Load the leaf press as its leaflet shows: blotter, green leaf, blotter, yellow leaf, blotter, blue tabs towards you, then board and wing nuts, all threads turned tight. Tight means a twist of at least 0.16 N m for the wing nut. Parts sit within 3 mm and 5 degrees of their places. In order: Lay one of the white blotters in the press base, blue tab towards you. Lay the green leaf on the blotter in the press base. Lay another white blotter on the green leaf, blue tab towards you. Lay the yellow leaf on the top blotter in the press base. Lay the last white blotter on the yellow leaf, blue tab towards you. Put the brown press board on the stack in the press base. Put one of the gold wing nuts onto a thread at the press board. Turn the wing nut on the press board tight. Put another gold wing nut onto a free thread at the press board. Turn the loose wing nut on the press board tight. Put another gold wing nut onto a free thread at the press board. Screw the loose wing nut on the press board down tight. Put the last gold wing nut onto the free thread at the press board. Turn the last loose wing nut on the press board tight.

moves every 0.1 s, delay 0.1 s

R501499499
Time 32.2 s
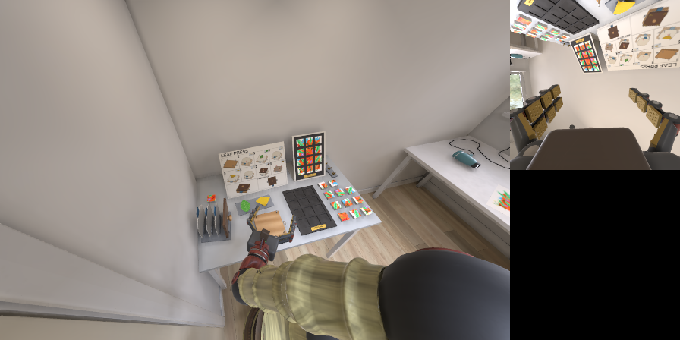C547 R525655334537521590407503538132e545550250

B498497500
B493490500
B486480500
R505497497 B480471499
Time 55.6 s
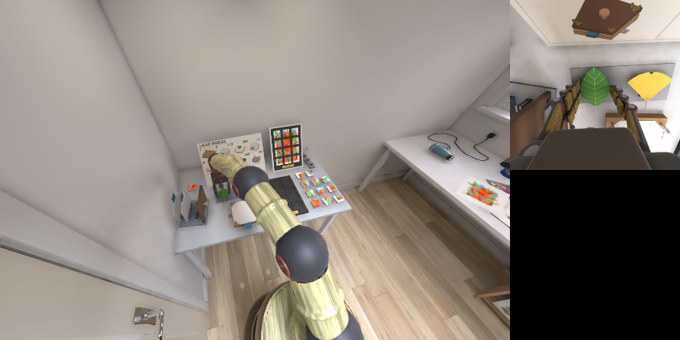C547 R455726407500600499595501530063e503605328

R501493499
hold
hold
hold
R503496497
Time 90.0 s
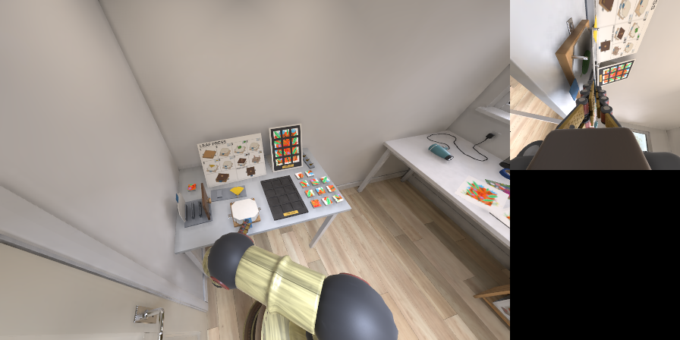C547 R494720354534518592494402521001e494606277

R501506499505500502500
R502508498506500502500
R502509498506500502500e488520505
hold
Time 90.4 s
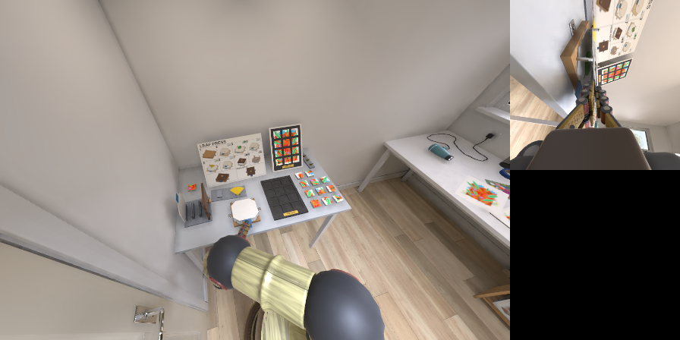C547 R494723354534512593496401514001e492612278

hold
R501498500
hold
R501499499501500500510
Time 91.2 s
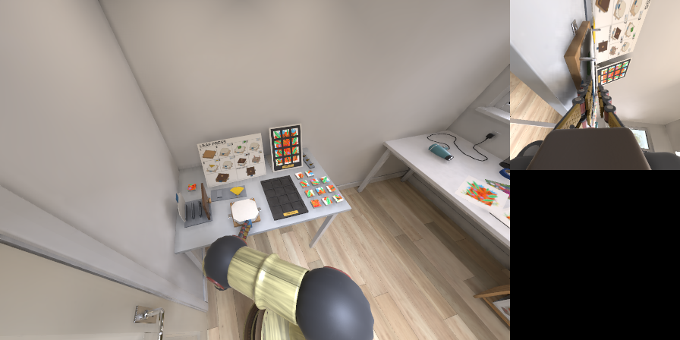C547 R494724354533511594497401513014e490615279

hold
hold
R503499495
R504500491
R505499487499500499500
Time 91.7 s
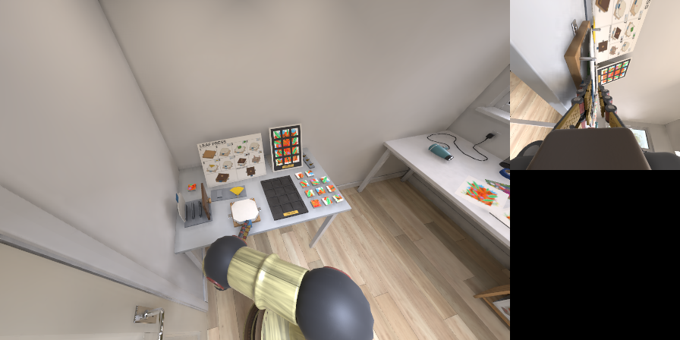C547 R494724353534511594497401513013e490615279

R504498485498500499500
R505498485497500500500
R505498486497500500500
R505497485498500499500
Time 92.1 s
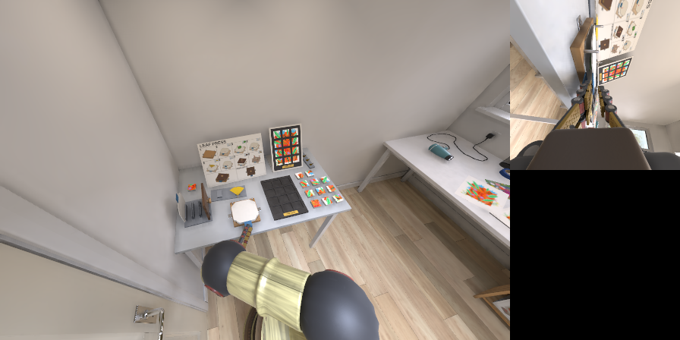C547 R496724348533513593496401515013e489613275

R504497485498500499500
R503498490
hold
hold
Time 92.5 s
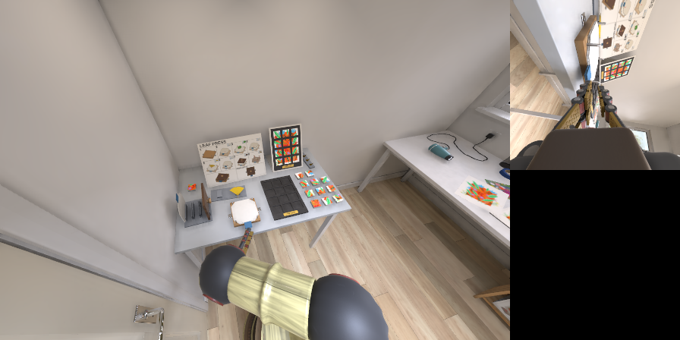C547 R497724342533516593495402518013e489610272

R501498500
R501497500500501500540
R501493502497502500540
R500488506494504500540
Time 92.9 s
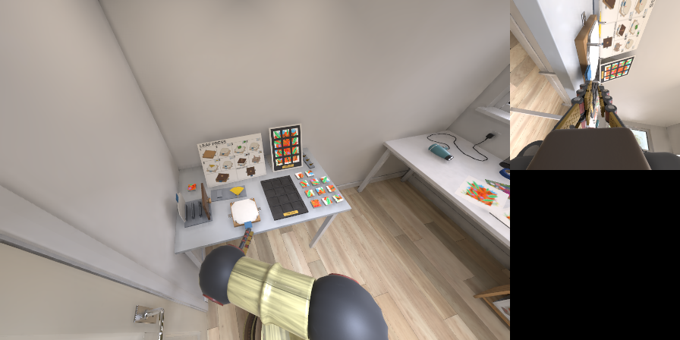C547 R497724343534516593495402518013e489610272

R498479513487507499540
R497472521481510498540
R493468528475511499540
R491470533472511500540
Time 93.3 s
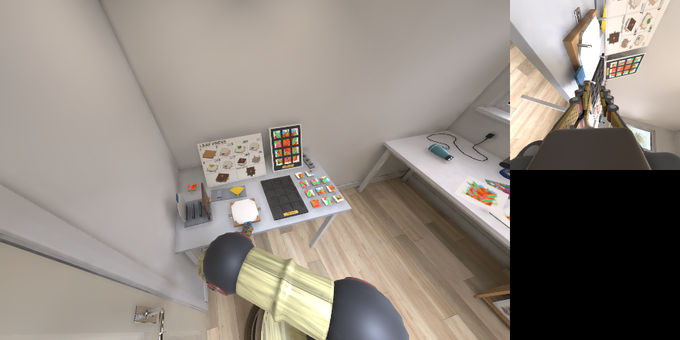C547 R497717348543531585496407536021e495596275

R488475539471509502540
R486482543470507504540
R485489548470504507533
R484496552470500510500
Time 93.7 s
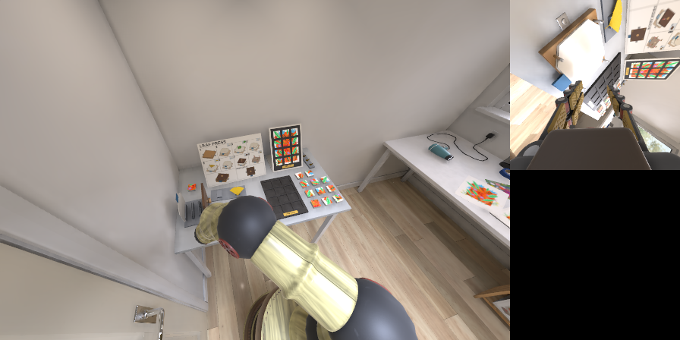C547 R492708364552563558505430571056e502578286

R485502556471495513500
R485506558473491515500
R486511559476487517500
R487514559479483519500
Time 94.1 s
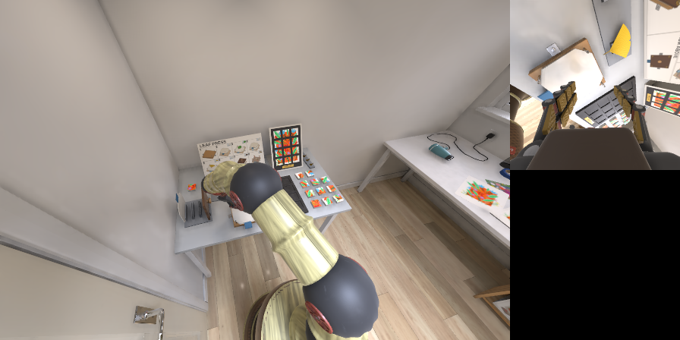C547 R485709386537589526510468594080e507577306

R489514554482481519500
R491513546486481517500
R494510531491485513500
R496506517495491509500
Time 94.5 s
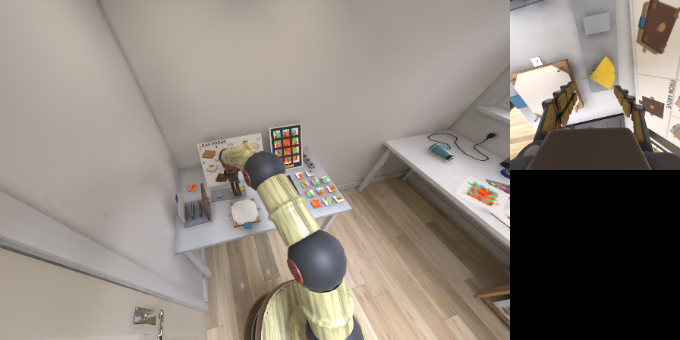C547 R479715409508600504490497599080e512589326

R498501505499495505500
hold
hold
hold
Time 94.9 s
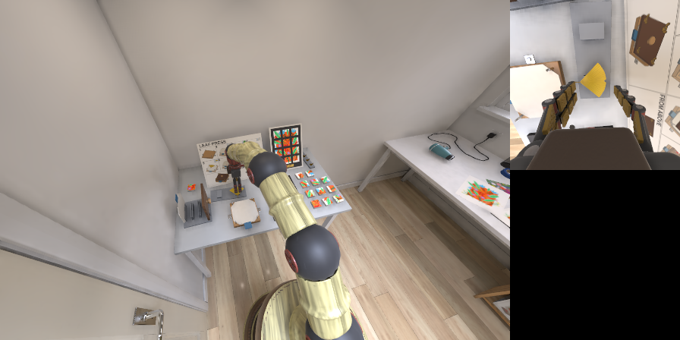C547 R477717414500600500481500598080e514593330

hold
hold
R501499499
R501499499
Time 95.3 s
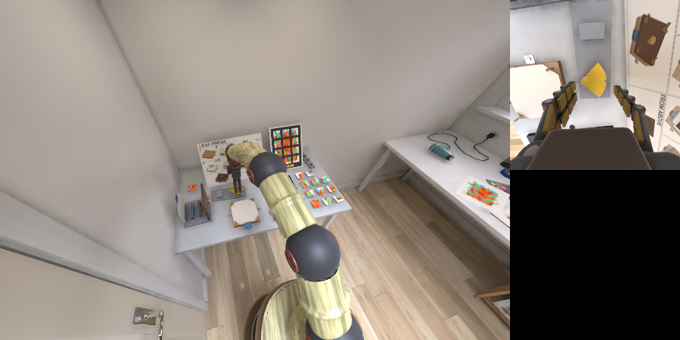C547 R477717414500600500481499598080e514594330

hold
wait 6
R501497498
hold
hold
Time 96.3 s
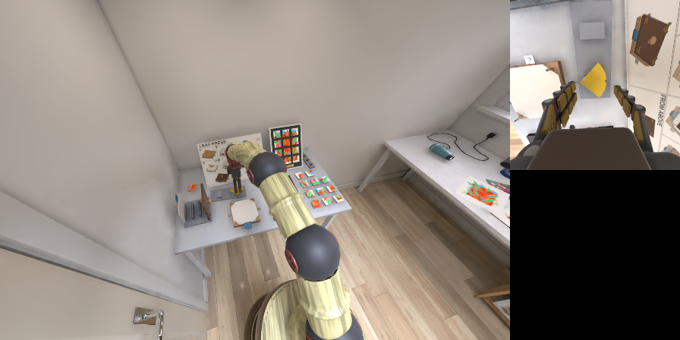C547 R477717414500600501481499598080e514594331

hold
R500502499
R500507498
R499515497499500500500
R498520497
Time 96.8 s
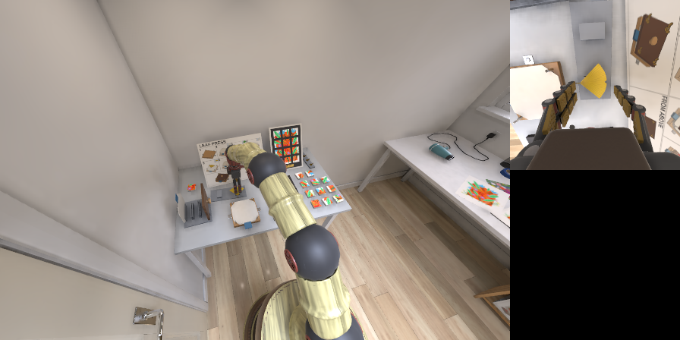C547 R477719414500600500481500598080e514595331

R498519498
R500515498
R501508499
R501504499
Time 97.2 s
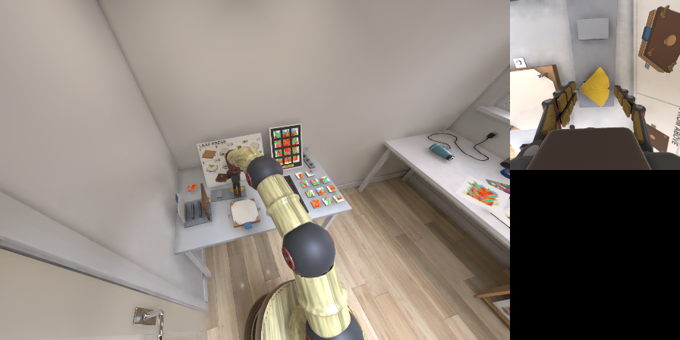C547 R476727413500600499481501598080e513600333

R501500499
hold
hold
R501498499
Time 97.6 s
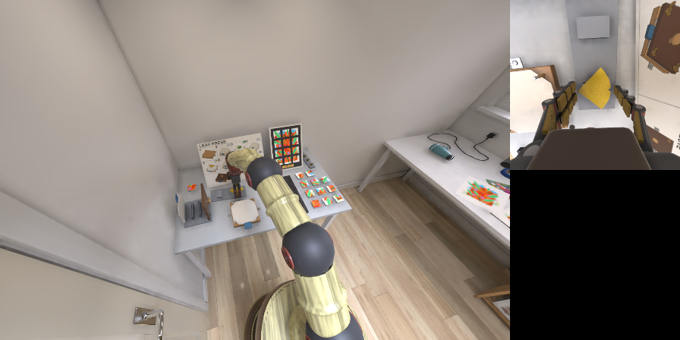C547 R476729413500600500481500598080e512601333

R501498499500500500485
hold
hold
hold
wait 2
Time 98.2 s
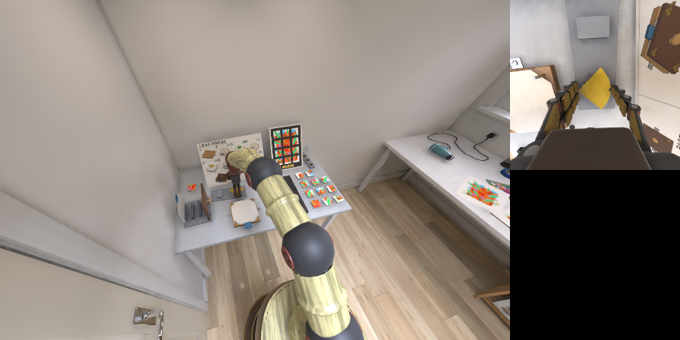C547 R476729414500600499481501598066e512601333

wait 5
R501496499
R501493499
R501489499
R501487499
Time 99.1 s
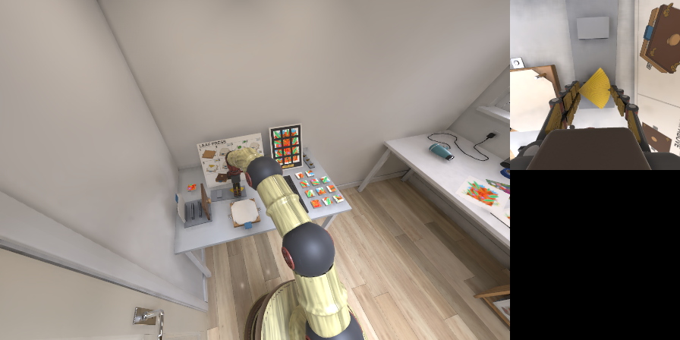C547 R476728413500600500481500598065e512600333

R501488499
R501491499
hold
hold
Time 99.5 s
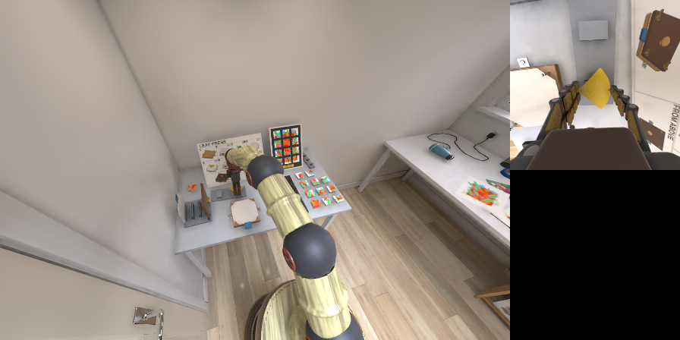C547 R476724414500600500481500598065e513598332

hold
R501500499
R501503499
R501507499
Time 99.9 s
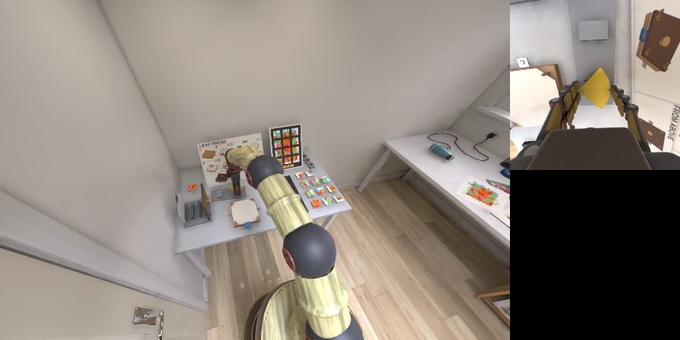C547 R476725414500600499481501598065e513598332

R501509499
R501508499
R501505499
hold
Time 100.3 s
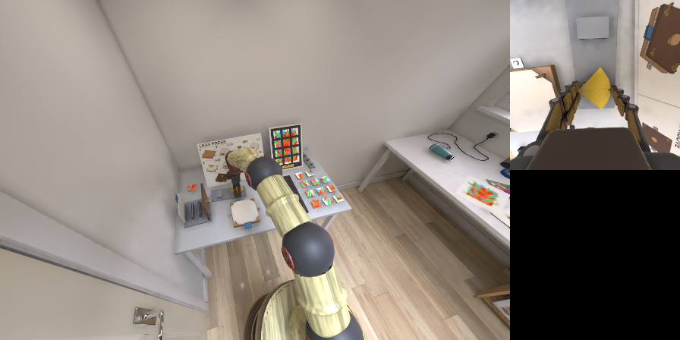C547 R476729414500600499481501598065e512601333

hold
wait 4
R501498498500500500505
hold
hold
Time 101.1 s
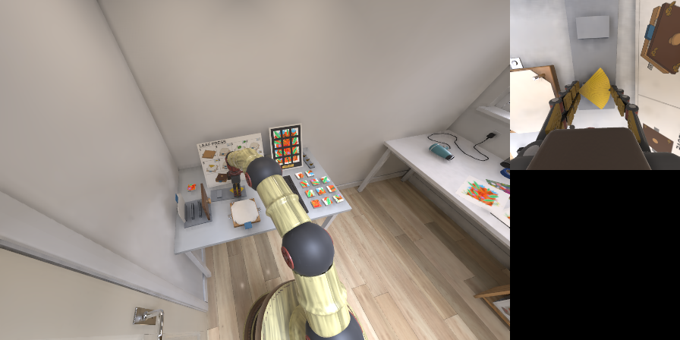C547 R476729414500600499481501598065e512601333

hold
hold
hold
R501498499500498500500
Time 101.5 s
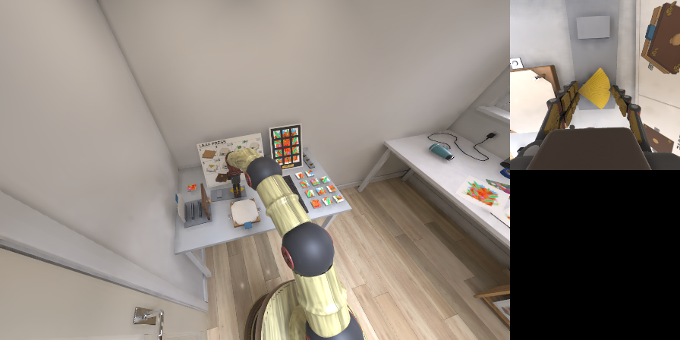C547 R476729413500600499481501598070e512601333

R500498499500494500500
R499498499501493500500
hold
hold
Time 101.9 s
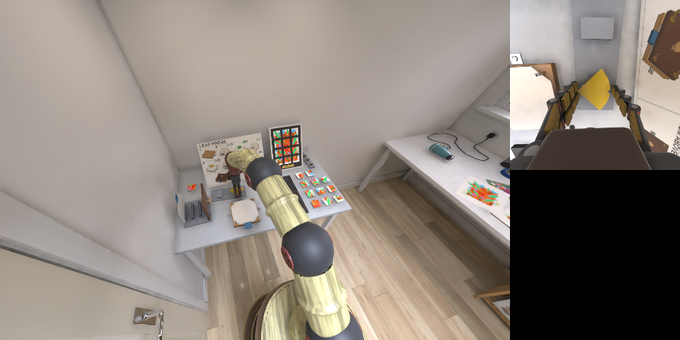C547 R476729413500600500474500597070e512601333

hold
R501498499500500500495
hold
hold
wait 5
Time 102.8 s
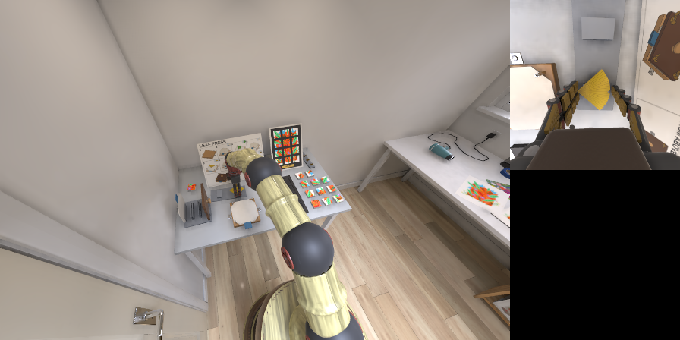C547 R476729413500600500474500597070e512601333

hold
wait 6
R501496499
R501493499
R501489499
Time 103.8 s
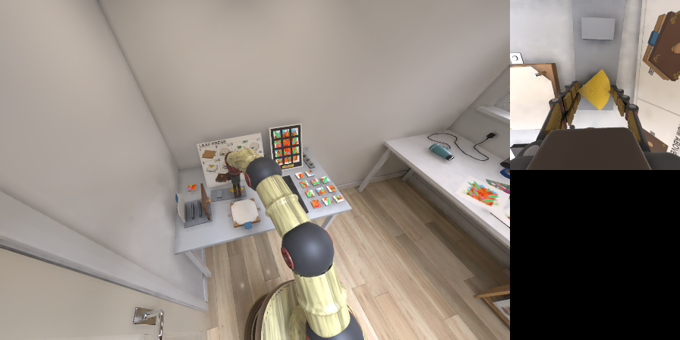C547 R476729413500600500474500597065e512601333

R501486498
R501488499
R501491499
hold
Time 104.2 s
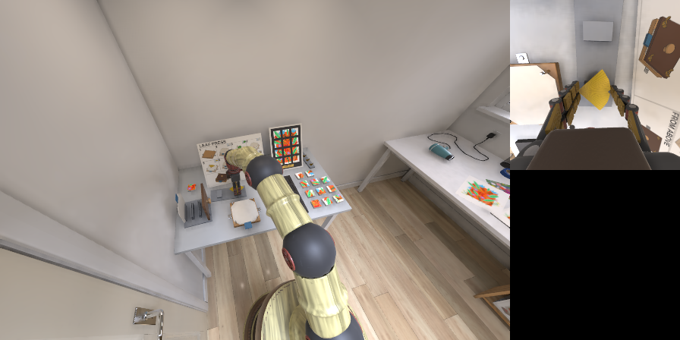C547 R476725413500600500474500597065e512598332

hold
hold
hold
R502496498
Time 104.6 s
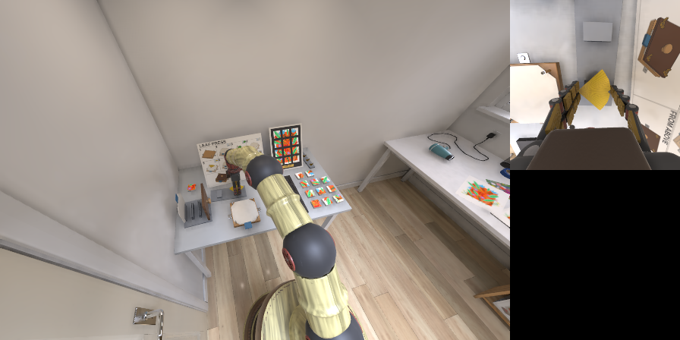C547 R476724413500600500474500597065e512598332

R503494496
R504490492
R505488487
R507485482500499500500
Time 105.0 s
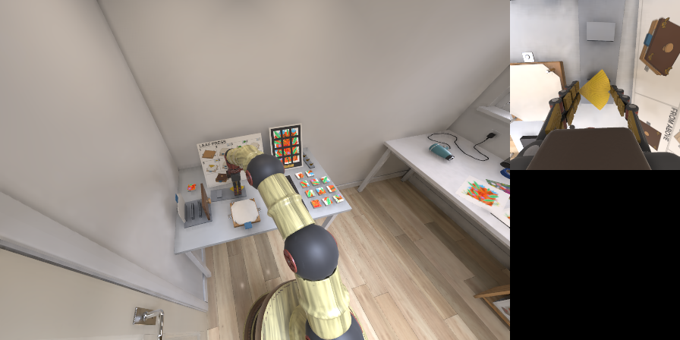C547 R477722411500600500474500597065e513596331

R510486476
R512490471500498500500
R513493468
R514496466499498500500
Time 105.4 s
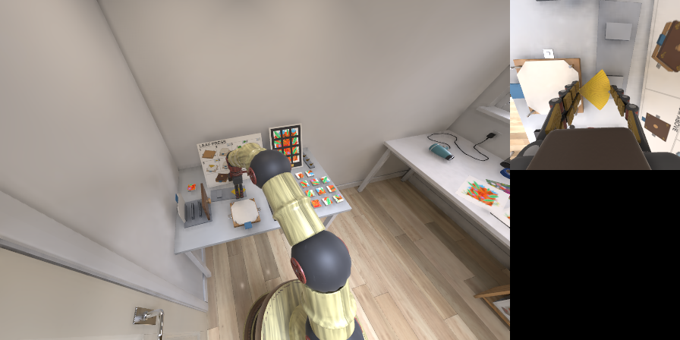C547 R480718401500600501472499596065e515586325

R515496465
R515497464499498500500
R514497464
R513498469
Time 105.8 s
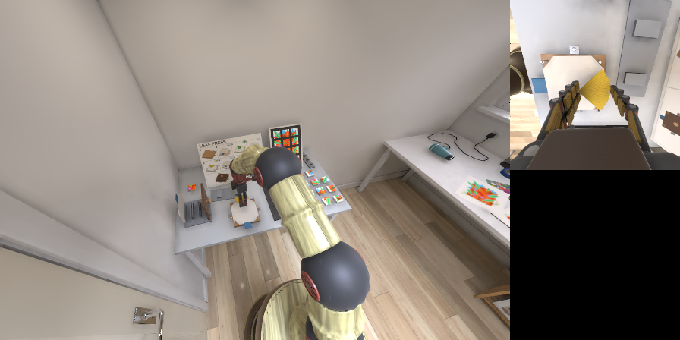C547 R486717387500600500470499595065e519578317

R511498475499499500500
R507498483
R504498490500499500500
R503498495
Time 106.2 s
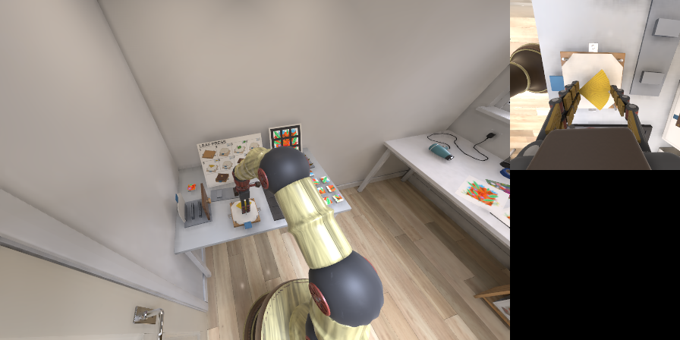C547 R489717378500600500469500595065e521573311

hold
hold
hold
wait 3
R500503498
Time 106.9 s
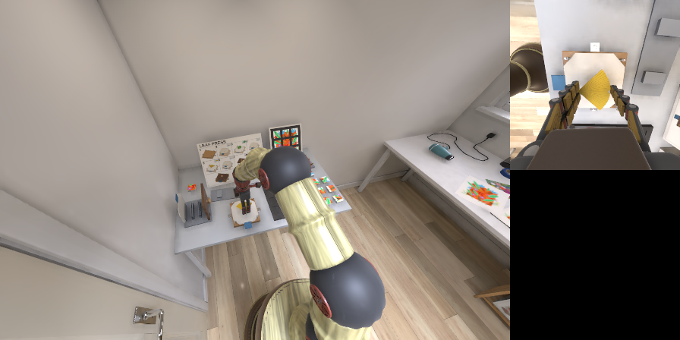C547 R490717377500600500468500595065e521572310

R500508497
R500513497
R500514499500500499500
R500511498
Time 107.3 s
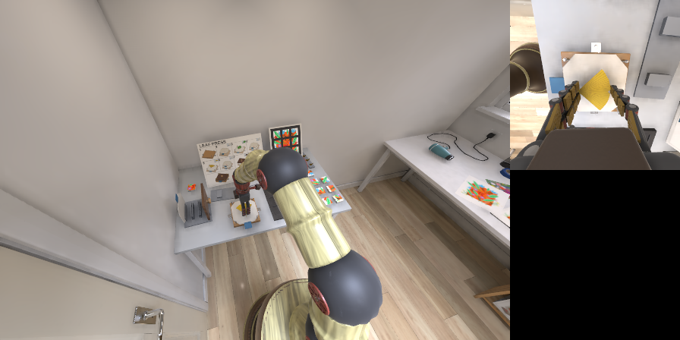C547 R490721377500600500468500595065e520574312

R500506498500500500500
R501501499
hold
hold
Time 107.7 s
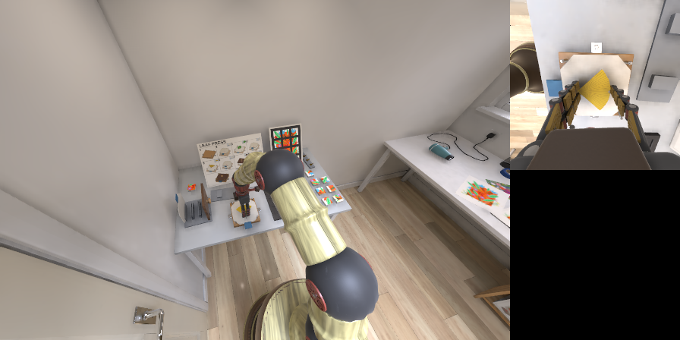C547 R489724376501600500468501595065e519576313

hold
R501499499500500500512
hold
R501498499
hold
